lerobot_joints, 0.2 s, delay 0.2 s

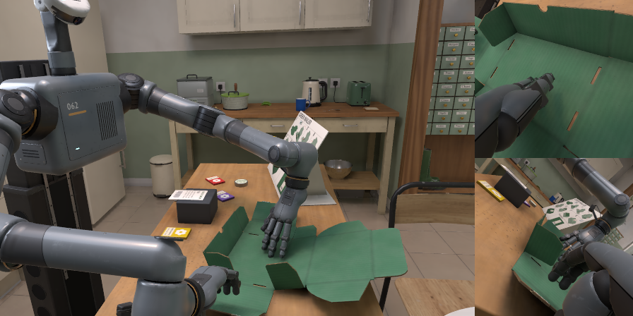R joints 35 55 -36 73 124 -71 -92, 578 -232 40, 11 39 -91, -2 92 39, 59, tips 17 9 124, 27 84 125, 6 85 125, -16 85 121. L joints 64 25 -57 53 80 -82 -79, 657 121 34, 18 35 -92, 37 84 39, 28, tips 58 -103 74, 33 -143 96, 6 -153 101, -21 -140 102. Torso joints 654. Base. Camera 829 -734 522, -34 89 -30, 94 35 -3
{"right_j1.pos": 35.5, "right_j2.pos": 54.5, "right_j3.pos": -35.6, "right_j4.pos": 72.9, "right_j5.pos": 124.5, "right_j6.pos": -70.6, "right_j7.pos": -92.2, "right_grip.pos": 62, "right_thumb_x.pos": 16.7, "right_thumb_y.pos": 9.0, "right_thumb_z.pos": 124.0, "right_index_x.pos": 27.0, "right_index_y.pos": 84.4, "right_index_z.pos": 124.5, "right_middle_x.pos": 5.6, "right_middle_y.pos": 85.0, "right_middle_z.pos": 124.6, "right_ring_x.pos": -16.0, "right_ring_y.pos": 85.4, "right_ring_z.pos": 121.4, "left_j1.pos": 64.5, "left_j2.pos": 24.8, "left_j3.pos": -57.5, "left_j4.pos": 53.2, "left_j5.pos": 80.1, "left_j6.pos": -81.5, "left_j7.pos": -79.4, "left_grip.pos": 29, "left_thumb_x.pos": 57.6, "left_thumb_y.pos": -103.2, "left_thumb_z.pos": 73.8, "left_index_x.pos": 33.3, "left_index_y.pos": -142.9, "left_index_z.pos": 96.1, "left_middle_x.pos": 5.6, "left_middle_y.pos": -152.6, "left_middle_z.pos": 101.4, "left_ring_x.pos": -21.4, "left_ring_y.pos": -140.4, "left_ring_z.pos": 101.9, "t1.pos": 654.0, "forward.pos": 0.0, "left.pos": 0.0, "turn_left.pos": 0.0}

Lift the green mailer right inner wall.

{"right_j1.pos": 34.9, "right_j2.pos": 50.2, "right_j3.pos": -35.6, "right_j4.pos": 73.5, "right_j5.pos": 123.8, "right_j6.pos": -67.5, "right_j7.pos": -91.5, "right_grip.pos": 62, "right_thumb_x.pos": 16.8, "right_thumb_y.pos": 8.8, "right_thumb_z.pos": 124.0, "right_index_x.pos": 27.3, "right_index_y.pos": 84.7, "right_index_z.pos": 124.5, "right_middle_x.pos": 5.6, "right_middle_y.pos": 85.5, "right_middle_z.pos": 124.6, "right_ring_x.pos": -16.3, "right_ring_y.pos": 85.6, "right_ring_z.pos": 121.4, "left_j1.pos": 65.1, "left_j2.pos": 22.7, "left_j3.pos": -60.4, "left_j4.pos": 50.2, "left_j5.pos": 77.0, "left_j6.pos": -80.7, "left_j7.pos": -78.1, "left_grip.pos": 14, "left_thumb_x.pos": 58.5, "left_thumb_y.pos": -102.6, "left_thumb_z.pos": 74.3, "left_index_x.pos": 33.2, "left_index_y.pos": -142.8, "left_index_z.pos": 96.3, "left_middle_x.pos": 4.6, "left_middle_y.pos": -133.6, "left_middle_z.pos": 117.4, "left_ring_x.pos": -21.5, "left_ring_y.pos": -144.3, "left_ring_z.pos": 96.9, "t1.pos": 653.1, "forward.pos": 0.0, "left.pos": 0.0, "turn_left.pos": -0.1}
